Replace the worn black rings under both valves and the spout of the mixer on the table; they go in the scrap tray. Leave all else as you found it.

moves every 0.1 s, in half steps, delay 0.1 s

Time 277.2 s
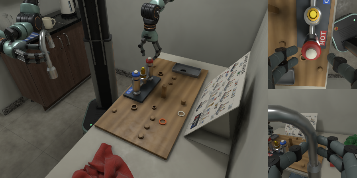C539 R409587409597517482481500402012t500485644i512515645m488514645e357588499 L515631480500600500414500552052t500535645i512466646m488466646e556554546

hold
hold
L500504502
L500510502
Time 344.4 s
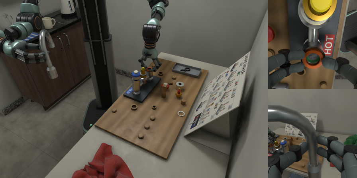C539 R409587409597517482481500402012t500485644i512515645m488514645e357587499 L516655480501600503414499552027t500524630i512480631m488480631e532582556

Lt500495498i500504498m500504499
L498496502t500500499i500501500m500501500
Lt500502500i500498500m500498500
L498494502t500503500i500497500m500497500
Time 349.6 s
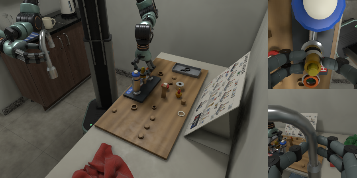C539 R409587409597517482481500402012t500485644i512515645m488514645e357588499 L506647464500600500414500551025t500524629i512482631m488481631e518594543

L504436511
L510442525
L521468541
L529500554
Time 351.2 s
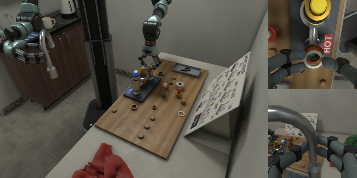C539 R409587409597517482481500402012t500485644i512515645m488514645e357587499 L516652480499600501415499552025t500524629i512482631m488481631e536579556

L498510502
Lt500493497i500505498
hold
hold
Lt500496499i500503499m500503499
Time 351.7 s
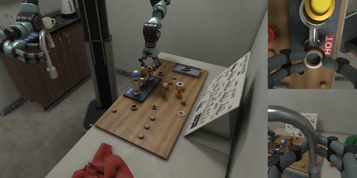C539 R409587409597517482481500402012t500485644i512515645m488514645e357587499 L516653480499600501415499552025t500524630i512482631m488481631e535580556

L498496502t500500499i500501500m500501500
L498494502t500502500i500498500m500498500
L498494502t500503500i500497500m500497500
L500494502t500504500i500494500m500494500
L498492502t500506500i500490500m500491500
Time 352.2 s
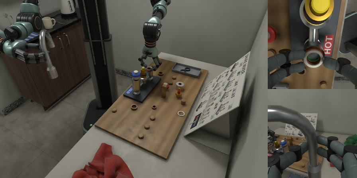C539 R409587409597517482481500402012t500485644i512515645m488514645e357587499 L516653480499600501414499552029t500526629i512480631m488480631e535580556

L498484500t500504500m500492500
L495474497498500498500t500502500
L484462480
L474454464
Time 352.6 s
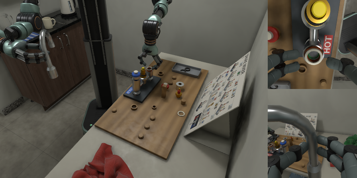C539 R409587409597517482481500402012t500485644i512515645m488514645e357587499 L514648478500600500415500552042t500531629i512471631m488471631e536579554

L463456450
L460462444500498500500
L465474451
L474484464
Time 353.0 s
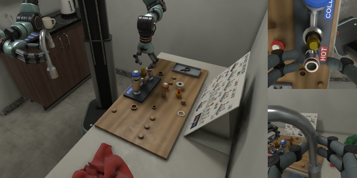C539 R409587409597517482481500402012t500485644i512515645m488514645e357587499 L508641468500600500414500551042t500530629i512471631m488471631e528587547

L485492484
L496496499
hold
hold
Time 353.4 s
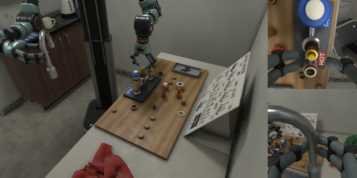C539 R409587409597517482481500402012t500485644i512515645m488514645e357588499 L505639464500600500414500551042t500530629i512471631m488471631e521592542

hold
hold
L500516500
L500534502
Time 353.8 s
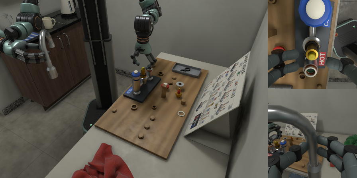C539 R409587409597517482481500402012t500485644i512515645m488514645e357588499 L505640464500600500414500551042t500530629i512471631m488471631e522592542

L499544504
L498544502
L498538502
L498524502
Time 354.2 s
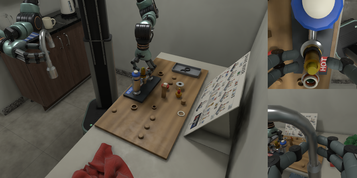C539 R409587409597517482481500402012t500485644i512515645m488514645e357588499 L506650464500600500414500551042t500530629i512471631m488471631e516594543

L498512502
hold
hold
hold
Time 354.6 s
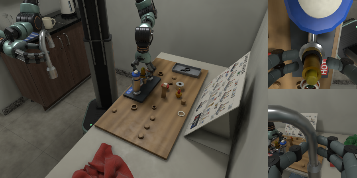C539 R409587409597517482481500402012t500485644i512515645m488514645e357588499 L505652464500600500414500551042t500530629i512471631m488471631e515595544

hold
Lt500494500i500505499m500505499
Lt500486500i500512499m500512499
Li500512500m500512500
Li500511500m500511500
Lt500505500i500500499m500501500
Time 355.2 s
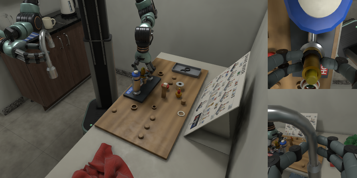C539 R409587409597517482481500402012t500485644i512515645m488514645e357588499 L505652464500600500414500551026t500522631i512479631m488479631e516595544

Lt500502498i500502498m500502498
Lt500499497i500504497m500504497
Lt500499498i500501499m500501498
Lt500497499i500504499m500504499
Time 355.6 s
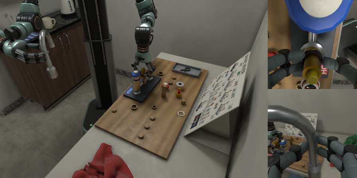C539 R409587409597517482481500402012t500485644i512515645m488514645e357588499 L506652464500600500414500551027t500524629i512481630m488480630e515595544

L498496502
L498494502
L498494502t500496499i500504499m500505499
L498492502t500495498i500505498
